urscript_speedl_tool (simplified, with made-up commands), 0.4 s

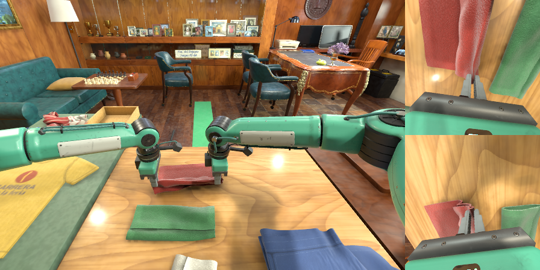R 53 490 481, 1 100 4, 4 4 -100, 9. L -169 490 469, 0 100 5, 4 5 -100, 7. Base. Head 0 32. Camera 1326, 0 53 85, 100 0 0

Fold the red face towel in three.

right: speedl(in_tool([0.002, -0.054, -0.101, 0.07, 0.01, 0.00]), a=5)
right: rq_move(237)
left: speedl(in_tool([0.002, -0.049, -0.100, 0.08, -0.01, 0.00]), a=5)
left: rq_move(239)
set_base([0.000, 0.000, 0.000])
set_head([0.00, 0.00])
